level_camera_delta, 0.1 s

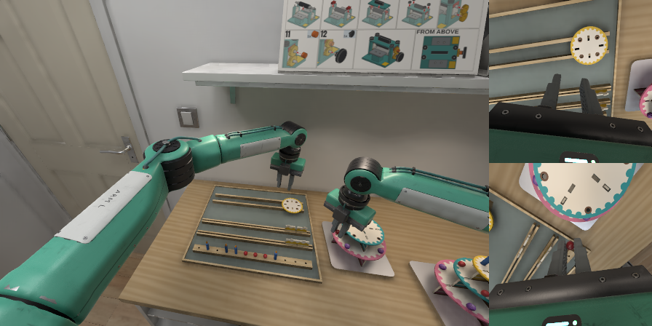R 279 479 353, -1 100 0, 59 0 -81, 12. L 150 462 543, 0 100 -1, 89 0 -45, 30. Base. Camera 610, 0 55 83, 100 0 0

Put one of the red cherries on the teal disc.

R553484523500500499496 L500500500 B500500500
